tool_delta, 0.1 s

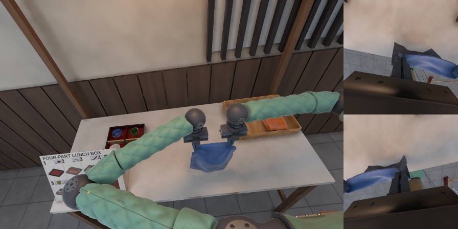R 207 793 507, 0 100 0, 100 0 6, 4. L 35 793 495, 0 100 0, 100 0 6, 4. Base. Camera 1878, -8 74 67, 99 10 0

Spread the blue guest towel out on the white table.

R470500501500500500496 L471500501500500501496 B500500500
